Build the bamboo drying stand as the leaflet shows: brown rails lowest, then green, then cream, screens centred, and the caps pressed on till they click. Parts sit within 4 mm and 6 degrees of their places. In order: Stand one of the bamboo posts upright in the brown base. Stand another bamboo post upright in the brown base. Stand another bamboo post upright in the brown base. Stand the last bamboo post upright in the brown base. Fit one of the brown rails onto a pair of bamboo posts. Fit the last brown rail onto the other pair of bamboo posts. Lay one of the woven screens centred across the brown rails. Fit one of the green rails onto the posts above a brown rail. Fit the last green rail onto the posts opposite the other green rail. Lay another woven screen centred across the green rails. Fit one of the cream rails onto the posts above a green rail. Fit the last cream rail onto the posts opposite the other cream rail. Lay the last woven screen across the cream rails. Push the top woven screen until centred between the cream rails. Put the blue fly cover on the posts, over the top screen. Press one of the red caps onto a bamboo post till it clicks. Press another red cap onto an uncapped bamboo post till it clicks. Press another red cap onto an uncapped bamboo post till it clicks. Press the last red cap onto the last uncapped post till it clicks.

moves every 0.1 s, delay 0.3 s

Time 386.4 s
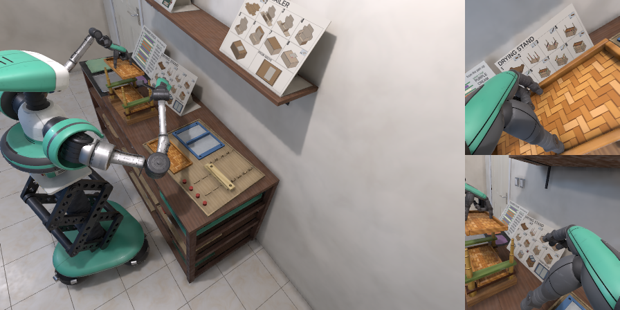C547 R426702543457577547524459588096t515488623i521606624m504606625r487607622l472604602e451710422 L362715624508599492423501436061t516509624i516411626m507457574r490460566l478461560e293711558

L502514504504500504500
L503526505506500505500t499531482
L503536505506500505500i500468491
L502541503i500469492
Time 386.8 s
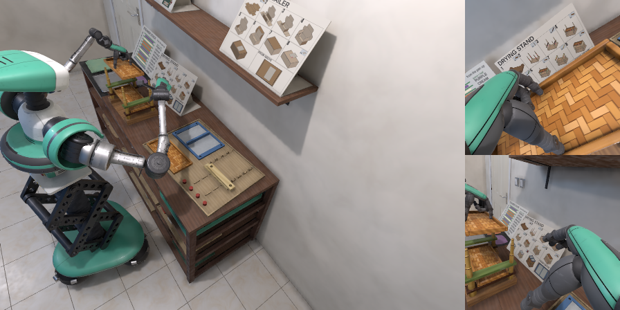C547 R426702543457577547524459588096t515488623i521606624m504606625r487607622l472604602e451710422 L362716624507599492423501436062t516511623i516412626m507457574r490460566l478461560e293711558

L501541501
L500541500i499470492
L500540499
L500539499t500532482i499470491
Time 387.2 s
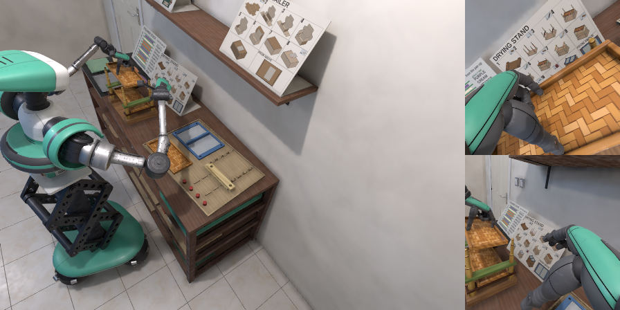C547 R426702543457577547524459588096t515488623i521606624m504606625r487607622l472604602e451710422 L363729626500600499423500436062t515511623i516413626m507457574r490460566l478461560e291717556

L501537500t501531483
L501530500t501530483
L500520500
L499510500i499469491
